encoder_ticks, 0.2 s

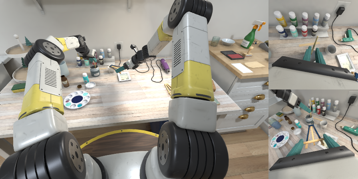R joints 10 49 10 93 74 27 55, 781 -27 907, 49 61 -62, 78 -63 0, 83. L joints 17 72 35 43 144 -37 166, 949 183 890, 58 -19 -79, -31 -95 0, 18. Camera -49 -11 1411, 76 -10 -65, -13 -99 0
2164,2607,2163,3101,2891,2350,2678,83,2246,2866,2446,2534,3690,1629,3938,18

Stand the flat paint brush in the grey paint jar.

2165,2607,2163,3101,2891,2350,2678,73,2246,2866,2447,2534,3690,1629,3938,45
